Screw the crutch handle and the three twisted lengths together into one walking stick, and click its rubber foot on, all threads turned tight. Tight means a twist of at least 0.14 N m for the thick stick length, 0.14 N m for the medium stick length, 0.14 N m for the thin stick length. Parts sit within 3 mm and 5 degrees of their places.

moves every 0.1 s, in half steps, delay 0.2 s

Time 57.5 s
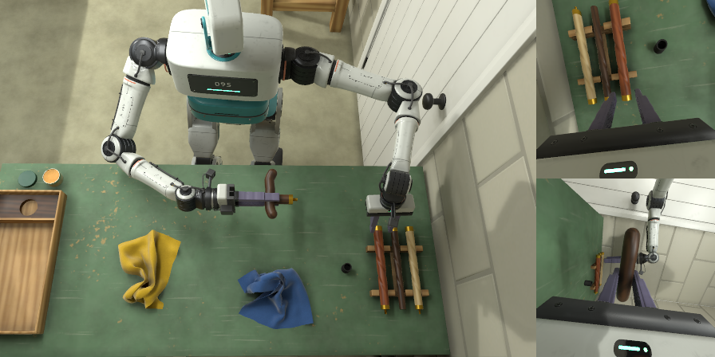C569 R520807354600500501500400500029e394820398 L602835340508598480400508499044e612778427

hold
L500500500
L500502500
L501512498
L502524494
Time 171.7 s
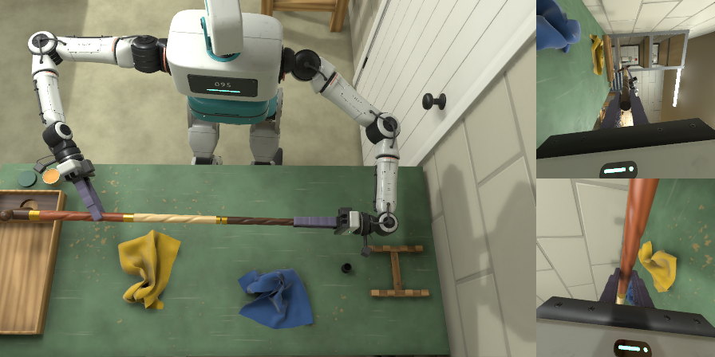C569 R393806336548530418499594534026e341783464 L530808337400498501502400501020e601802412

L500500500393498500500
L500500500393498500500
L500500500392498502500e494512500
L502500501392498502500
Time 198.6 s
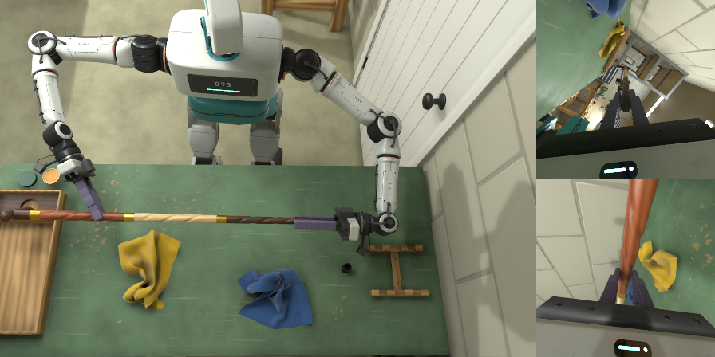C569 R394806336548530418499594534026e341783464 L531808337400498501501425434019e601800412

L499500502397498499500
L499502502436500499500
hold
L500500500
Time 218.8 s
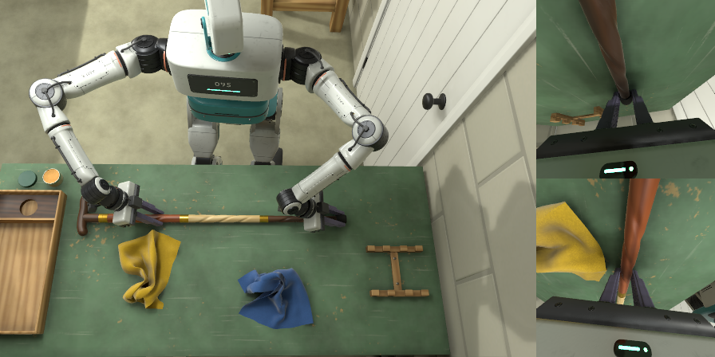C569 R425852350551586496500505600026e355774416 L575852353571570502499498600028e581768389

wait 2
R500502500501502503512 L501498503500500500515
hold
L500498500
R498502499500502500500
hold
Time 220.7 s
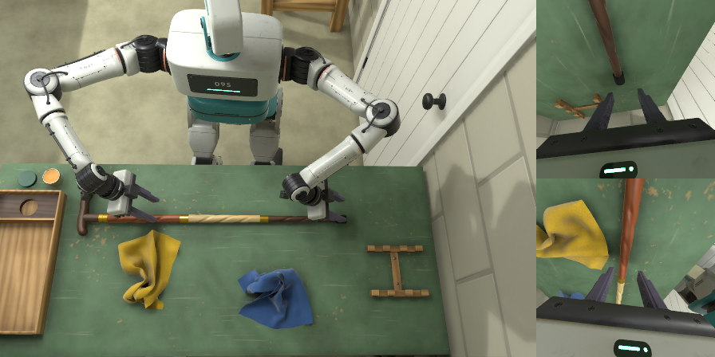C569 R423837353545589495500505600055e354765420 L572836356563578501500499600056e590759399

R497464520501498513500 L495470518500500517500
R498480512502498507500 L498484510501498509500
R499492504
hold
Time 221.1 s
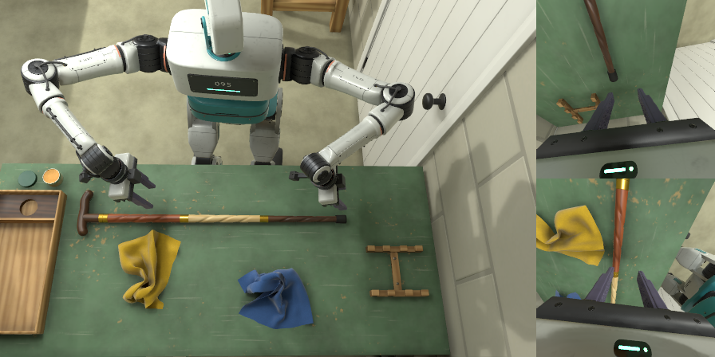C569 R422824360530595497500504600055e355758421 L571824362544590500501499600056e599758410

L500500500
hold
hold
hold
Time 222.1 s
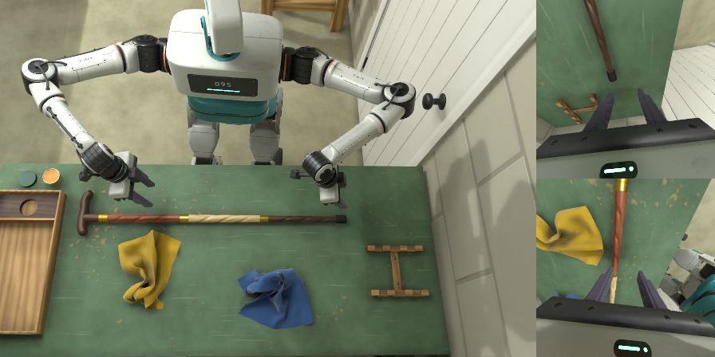C569 R422822361528596498499503600055e356758421 L571823363542591501500499600056e599758410

hold
hold
hold
hold
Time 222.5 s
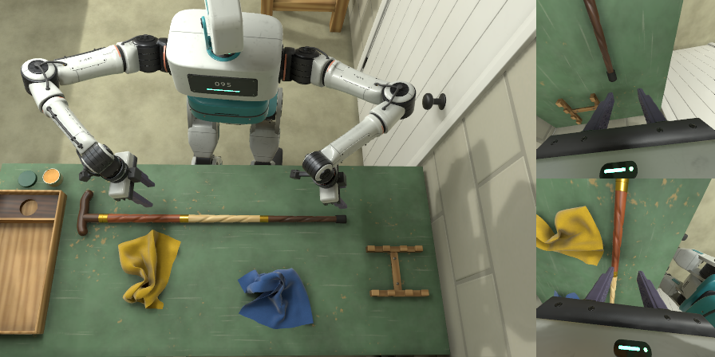C569 R422822361528596498499503600055e356758421 L571823363542591501500499600056e599758410

hold
hold
hold
hold
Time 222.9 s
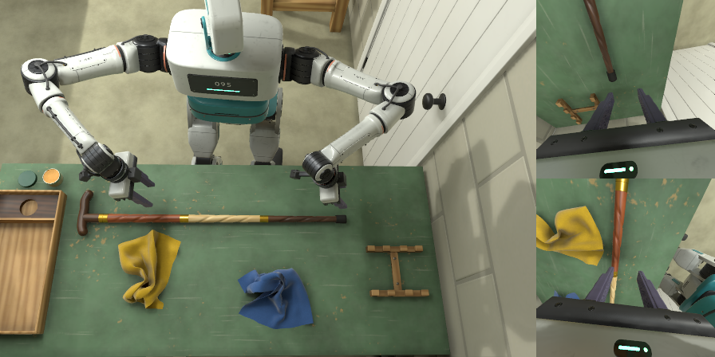C569 R422822361528596498499503600055e356758421 L571823363542591501500499600056e599758410

done
